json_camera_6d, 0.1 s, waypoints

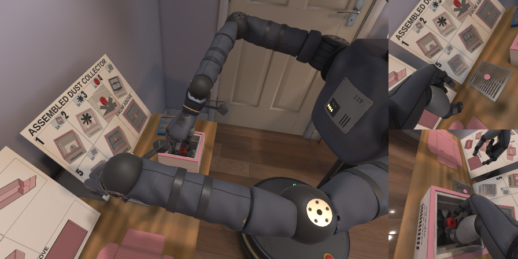R -38 69 773, -3 72 70, -62 53 -57, 10, tips 16 30 124, 15 66 125, 6 43 73, -10 40 65, -22 39 59. L -193 159 570, -3 72 70, 76 47 -45, 23, tips 15 -21 124, 15 -73 125, 7 -44 74, -10 -40 66, -22 -39 59. Camera 1383, 3 -72 -69
{"right": {"position": [-0.038, 0.069, 0.773], "rotation": [0.780, 0.451, -0.433, -0.625, 0.533, -0.570], "gripper": 0.010, "thumb": [0.016, 0.030, 0.124], "index": [0.015, 0.066, 0.125], "middle": [0.006, 0.043, 0.073], "ring": [-0.010, 0.040, 0.065], "little": [-0.022, 0.039, 0.059]}, "left": {"position": [-0.193, 0.159, 0.570], "rotation": [0.649, -0.516, 0.559, 0.760, 0.468, -0.450], "gripper": 0.023, "thumb": [0.015, -0.021, 0.124], "index": [0.015, -0.073, 0.125], "middle": [0.007, -0.044, 0.074], "ring": [-0.010, -0.040, 0.066], "little": [-0.022, -0.039, 0.059]}}

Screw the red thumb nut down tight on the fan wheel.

{"right": {"position": [-0.039, 0.068, 0.773], "rotation": [0.679, 0.528, -0.510, -0.733, 0.461, -0.500], "gripper": 0.000, "thumb": [0.017, 0.044, 0.120], "index": [0.018, 0.050, 0.120], "middle": [0.006, 0.043, 0.070], "ring": [-0.010, 0.040, 0.062], "little": [-0.021, 0.039, 0.057]}, "left": {"position": [-0.193, 0.159, 0.569], "rotation": [0.649, -0.516, 0.559, 0.760, 0.469, -0.450], "gripper": 0.023, "thumb": [0.015, -0.021, 0.124], "index": [0.015, -0.072, 0.125], "middle": [0.007, -0.044, 0.073], "ring": [-0.010, -0.040, 0.066], "little": [-0.021, -0.039, 0.059]}}
